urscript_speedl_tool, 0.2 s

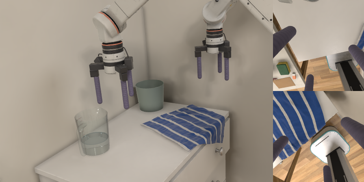R 287 390 1257, 0 100 0, 50 0 86, 111. L -90 351 959, 0 100 0, 60 0 80, 111. Camera 1383, -3 32 95, 100 10 0

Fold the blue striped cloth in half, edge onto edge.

speedl(in_tool([0.010, 0.010, 0.079, 0.00, -0.01, -0.52]), a=5) # right
rq_move(20) # right
speedl(in_tool([-0.022, 0.195, 0.115, 0.04, -0.01, 0.28]), a=5) # left
rq_move(20) # left
